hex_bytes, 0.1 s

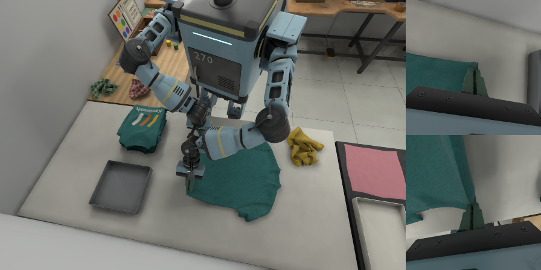R -40 847 531, 3 99 16, -98 0 19, 4. L -89 851 244, -12 82 -56, -98 -1 19, 3. Base. Camera 1741, -3 86 52, 100 3 0

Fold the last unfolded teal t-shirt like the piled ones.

8037DA7FB800800800F908057D3802800800800F9E80F7D17F9
